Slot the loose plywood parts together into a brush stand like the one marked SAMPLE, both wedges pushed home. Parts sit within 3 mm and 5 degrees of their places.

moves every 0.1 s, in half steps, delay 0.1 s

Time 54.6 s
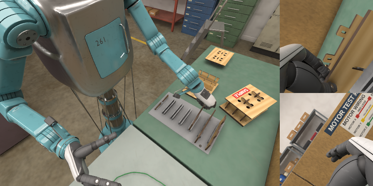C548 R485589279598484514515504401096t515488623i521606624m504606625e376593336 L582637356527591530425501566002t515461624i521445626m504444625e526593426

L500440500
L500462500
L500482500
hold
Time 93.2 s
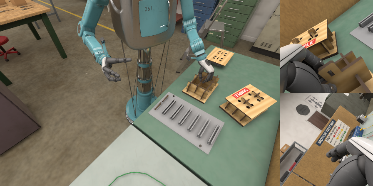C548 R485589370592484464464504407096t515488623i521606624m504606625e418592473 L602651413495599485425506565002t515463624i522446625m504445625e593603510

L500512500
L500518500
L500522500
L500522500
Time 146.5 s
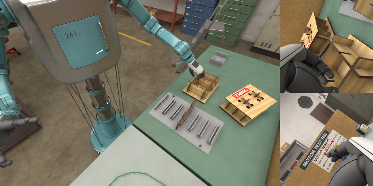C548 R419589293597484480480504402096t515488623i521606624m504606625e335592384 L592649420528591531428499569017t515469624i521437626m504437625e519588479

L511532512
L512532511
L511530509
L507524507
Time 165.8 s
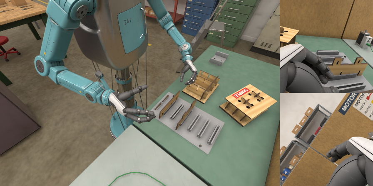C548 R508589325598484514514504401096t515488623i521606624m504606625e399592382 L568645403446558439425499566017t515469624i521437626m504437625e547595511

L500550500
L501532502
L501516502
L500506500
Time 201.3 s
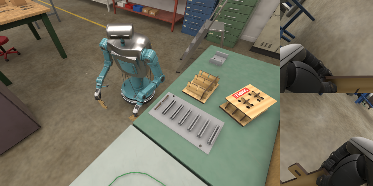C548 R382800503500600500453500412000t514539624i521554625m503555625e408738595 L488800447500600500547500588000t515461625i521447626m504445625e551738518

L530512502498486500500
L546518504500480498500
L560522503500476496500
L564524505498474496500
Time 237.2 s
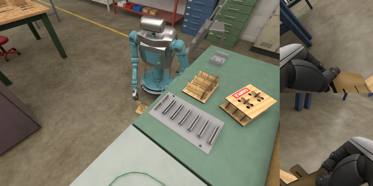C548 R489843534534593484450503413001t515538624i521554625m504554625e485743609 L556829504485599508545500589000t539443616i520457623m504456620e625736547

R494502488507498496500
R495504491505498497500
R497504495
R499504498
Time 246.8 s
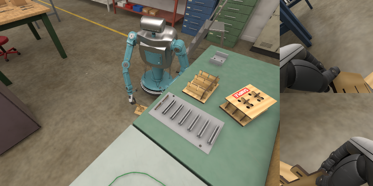C548 R482844521549587510460532414001t515538624i521553625m504555625e462732572 L556829504485599508545500589000t539443616i520457623m504456620e625736547

R505508506493496504500
R516508514493498504500
R509504513493498504500
R508502512491500505500
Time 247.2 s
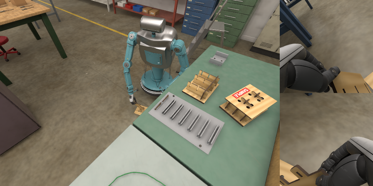C548 R484846523546588507462527412001t515538624i521554625m504555625e465735575 L556829504485599508545500589000t539443616i520457623m504456620e625736547

R504498512489500505500
R504498516488500506500
R504498516488500506500
R506498515488500506500
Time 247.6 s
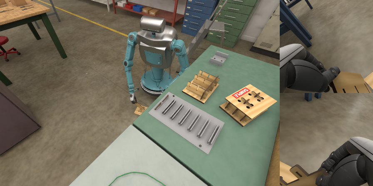C548 R485845525543590501461520410001t515539624i521554625m504555625e466739586 L556829504484599508545500589000t539443616i520457623m504456620e625736547

R507496514489502505500
R510496515489502505500
R509496518488500506500
R509496518488500504500
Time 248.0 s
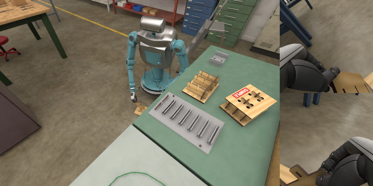C548 R486845528538592493460509409001t515539624i521554625m504555625e471742596 L556829504484598508545500589000t539443616i520457623m504456620e625736547

R507496514490500503500
R504498507495500503500
hold
hold
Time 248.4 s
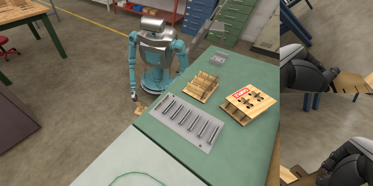C548 R487844530536592488460504408001t515539624i521554625m504555625e475743602 L556829504484599508545500589000t539443616i520457623m504456620e625736547

hold
R500492500 L501492502
R500482500 L504482503
R501474502 L506472504
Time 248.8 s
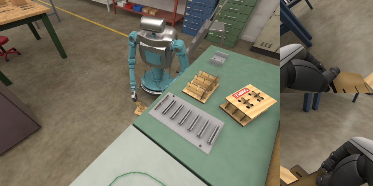C548 R487844530536592488460504408001t515539624i521554625m504555625e475743603 L556828505484599507545500589000t539443616i520457623m504456620e626736547

R500468504 L506466504
R499456516 L506464504
R501448524 L506462504
R501444529 L509462504
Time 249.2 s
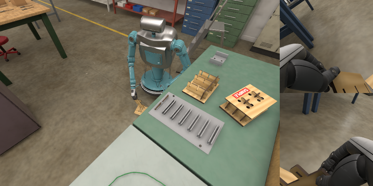C548 R487835533536592488460504409001t515539624i521554625m504555625e473742612 L557821505485599508545500589000t539443616i520457623m504456620e631733547

R501442529 L509462504
R500442531 L507464505
R502444530 L506464504
R501446529 L505470502
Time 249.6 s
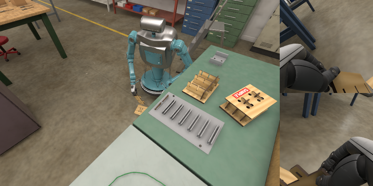C548 R487823539536593488460504408001t515539624i521554625m504555625e470739625 L559813506485599507545500589000t539443616i520457623m504456620e636729547

R500450527 L504478503
R499462521 L503488501
R501476511
R501490506
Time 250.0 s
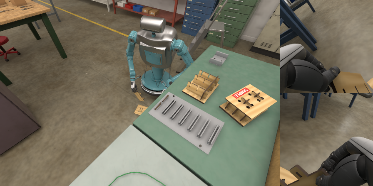C548 R487814544536592488460504409001t515539624i521554625m504555625e468735635 L560809507485599507545500589000t539443616i520457623m504456620e639727546

R499498503
hold
hold
R500498500 L500498500
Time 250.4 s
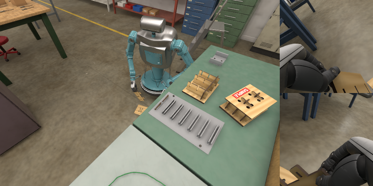C548 R487813544536592488460504408001t515539624i521554625m504555625e468734636 L560809507485599508545500589000t539443616i520457623m504456620e639727546

R499492498 L499494498
R499486498e500488500 L499486498e499490507
R499480498e504480500 L499478498e497482515
R502472499e507474501 L500472500e496478518
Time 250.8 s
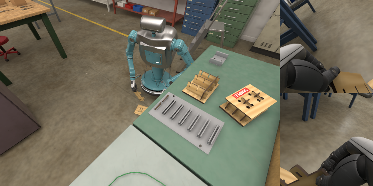C548 R487811544536592488460504408001t515539624i521554625m504555625e468733636 L560807506484598507545500589000t539443616i520457623m504456620e639727547

R500468500498500501500e506472504 L500468500500500500500e497474517
R500462500e506466504 L500460500498500501500e498468514
R500454500e506462504 L500454500e500464513
R500448500e505460506 L500450500e500462513
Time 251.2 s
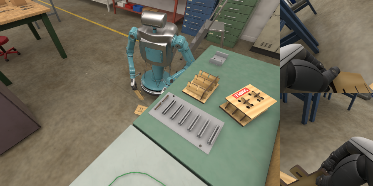C548 R487803544536592487460502408001t515539624i521554625m504555625e469727637 L560799506484598507545501589000t539443616i520457623m504456620e639721550

R500446500e504460507 L500448500e502462513
R500452500e503460505 L500452500e501462511
R500456500e504460503 L500456500e500462509
R500458500e503460501 L500458500e497462508
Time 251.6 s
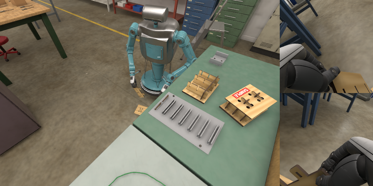C548 R487792544536592487460503408001t515539624i521554625m504555625e470718638 L560788506484598507545501589000t539443616i520457623m504456620e639713553

R500458500e503460501 L500458500e497462508
R499458498e503460501 L500458500e497462508
R500456500e504460503 L500456500e499462507
R500458500e504460503 L500458500e499462507
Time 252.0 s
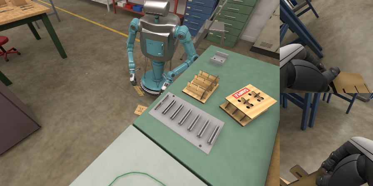C548 R487783544536592487460503408001t515539624i521554625m504555625e471710638 L560779506484598507545501589000t539443616i520457623m504456620e639705555

R500458500e504460503 L500456500e499462507
R500458500e503460501 L500458500e499462507
R500460500e503460501 L500460500e498462505
R500456500e504460503 L500458500e499462507
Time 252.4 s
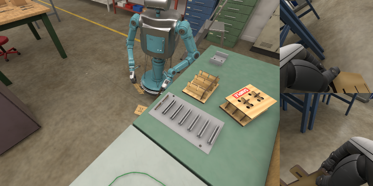C548 R487774544536592487460503408001t515539624i521554625m504555625e472702639 L560770506484598507545501589000t539443616i520457623m504456620e638697556

R500456500e504460503 L500456500e499462507
R501458502e503460501 L500458500e499462507
R500460500e503460501 L500458500e498462505
R500460500e503460501 L500458500e498462505
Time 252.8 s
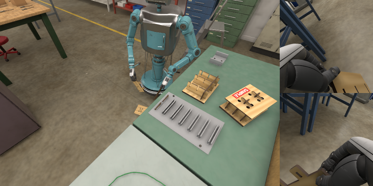C548 R487765544536592487460503408001t515539624i521554625m504555625e472693639 L560762506484598507545501589000t539443616i520457623m504456620e638689558

R500460500e503460501 L500460500e498462505
R500460500e503460501 L500460500e498462505
R500458500e503460501 L500460500e498462505
R500458500e503458501 L500460500e498460505
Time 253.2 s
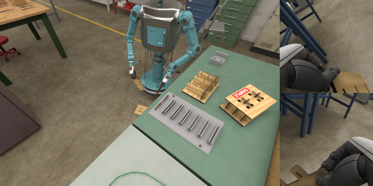C548 R487757544536592487460503408001t515539624i521554625m504555625e473685639 L560753506484598507545501589000t539443616i520457623m504456620e637681559

R501460502e503458501 L501460502e496460506
R500462500e502458499 L500460500e496460506
R500458500e503458501 L500458500e498460505
R500458500e503458501 L500458500e497460504
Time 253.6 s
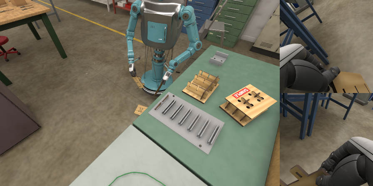C548 R487748544536592487460503408001t515539624i521554625m504555625e474676639 L560745506484598507545501589000t539443616i520457622m504456620e637672560

R501458502e503458501 L500456500e498460505
R500456500e503458501 L500456500e498460505
R500458500e504458500 L500460500e498460505
R500460500e504458498 L501462502e496460505
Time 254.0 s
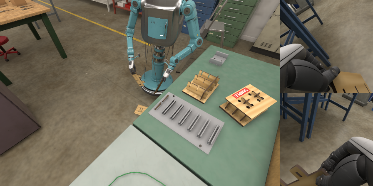C548 R487739544536592487460503408001t515539624i521554625m504555625e474667639 L560735506484598507545501589000t539443616i520457622m504456620e636664561

R500458500e503458501 L500456500e496460506
R500458500e503458501 L500456500e498460505
R498458501e503458501 L500458500e497460504
R500458500e504458500 L501460502e496460505
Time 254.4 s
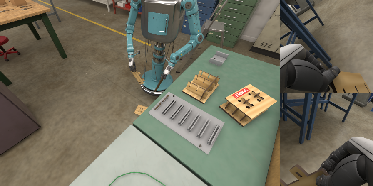C548 R487731544536592487460503408001t515539624i521554625m504555625e475658639 L560727506484599507545501589000t539443616i520457622m504456620e636655562

R500458500502500499500e504458500 L500458500e496460506
R501460502e502458499 L500458500e496460506
R500460500e503458501 L500460500502500499500e496460505
R500460500e504458500 L501462502e495460507
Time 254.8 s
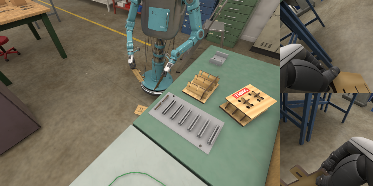C548 R487723544536592488460503408001t515539624i521554625m504555625e476649639 L560719506484598507545501589000t539443616i520457622m504456620e635647563

R500462500e505458497 L501464502e495460507
R500468500e504458495 L501468502e492460506
R500476500e504466495 L500476500e492470506
R500482500e504480500 L500482500e494482505
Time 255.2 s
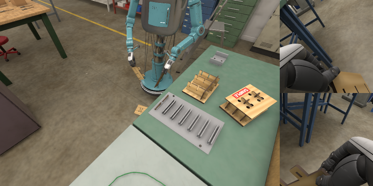C548 R487715544536592488460503408001t515539624i521554625m504555625e477640638 L560711507485599508545500589000t539443616i520457622m504456620e634638565

R501490502e504490503 L500488500e496492506
Re503496501
hold
hold
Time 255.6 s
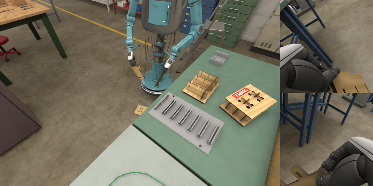C548 R487713544536592488460503408001t515539624i521554625m504555625e478637638 L560709507485599507545500589000t539443616i520457622m504456620e633636566

hold
R500494500 L500496500
R499486498e503490501 L500486500e496492506
R497474499e504476500 L500474500e494480510
R500462500e506464499 L500462500e492466511
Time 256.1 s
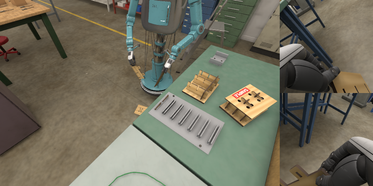C548 R487712544536592488460503408001t515539624i521554625m504555625e478637638 L560708507485599508545500589000t539443616i520457622m504456620e633635566

R501454502e506458504 L500454500e494460510
R500446500e505456506 L500446500e498458510
R500446500e505458504 L499446498e499458507
R500454500e504458503 L500454500e498460505
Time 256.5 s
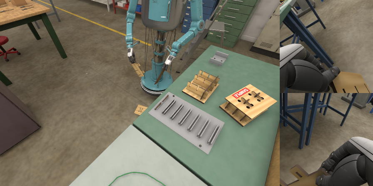C548 R487702544536592487460503408001t515539624i521554625m504555625e479629639 L560698507484599507545500589000t539443616i520457622m504456620e631627569

R500458500e503458501 L500458500e496460506
R500458500e503458501 L500458500e496460506
R500460500e502458499 L500460500e497460504
R500460500e503458501 L501460502e497460504
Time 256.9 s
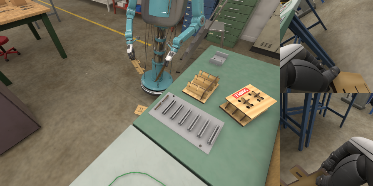C548 R487693544536592488460503408001t515539624i521554625m504555625e480620639 L560689506484599507545500589000t539443616i520457622m504456620e631619570

R500460500e504458498 L500460500e497460504
R500458500e503458501 L500458500e497458504
R500458500e503458501 L500458500e497460504
R500458500e503458501 L500460500e497460504
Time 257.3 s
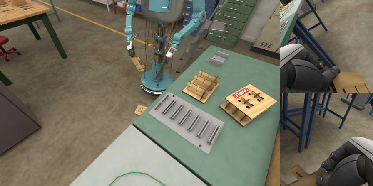C548 R487684544536592488460503408001t515539624i521554625m504555625e481611639 L560680507484599507545500589000t539443616i520457622m504456620e630610570

R501458502e503458501 L500458500e496460505
R500456500e503458501 L500456500e496458505
R500458500e504458498 L500458500e496458505
R500460500e504458498 L500460500e496458505
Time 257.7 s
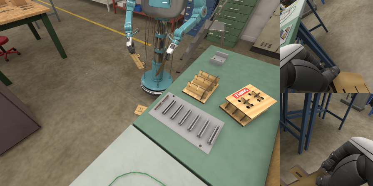C548 R487676544536592488460503408001t515539624i521554625m504555625e481602639 L560672507485599507545500589000t539443616i520457622m504456620e629602571

R500464500e504458495 L500464500e493460504
R500474500e504462494 L500474500e493464504
R500486500e503478496 L500486500e493480504
Re502494499
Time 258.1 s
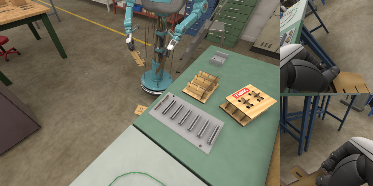C548 R487668544536592488460503408001t515539624i521554625m504555625e482593638 L560665507485599508545500589000t539443616i520457622m504456620e628593572

hold
hold
hold
L500496500
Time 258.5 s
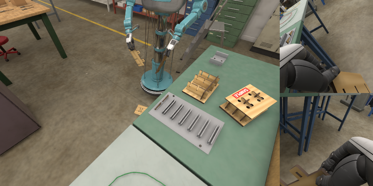C548 R487667544536592488460503408001t515539624i521554625m504555625e482592638 L560664507485599507545500589000t539443616i520457622m504456620e627593573

L502490499
L503478496
L504458494
L505440493
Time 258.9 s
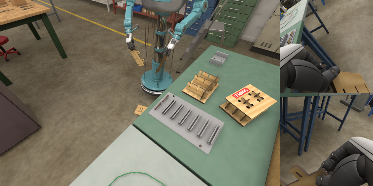C548 R487667544536592488460503408001t515539624i521554625m504555625e482592638 L560661506485599507545500589000t539443616i520457622m504456620e628592573

L507430492
L507424492
L508422489
L508422489
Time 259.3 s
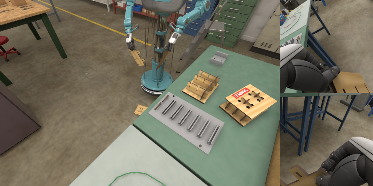C548 R487667544536592488460503408001t515539624i521554625m504555625e482592638 L561647505485599507545501589000t539443616i520457622m504456620e633591572

L507420487
L508420489
L508422489
L508422489
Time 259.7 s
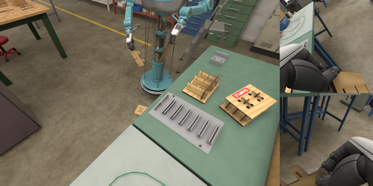C548 R487667544536592488460503408001t515539624i521554625m504555625e482592638 L563633503484599507545501589000t539443616i520457622m504456620e637589568

L508422489
L508422489
L510424488
L512428489
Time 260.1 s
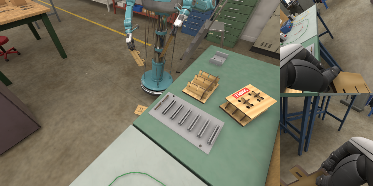C548 R487667544536592488460503408001t515539624i521554625m504555625e482592638 L565614500484599507545501589000t539443616i520457622m504456620e639586562

L519436488500504500500
L528444488499506498500
L541456488499506498500
L550466488497508499500
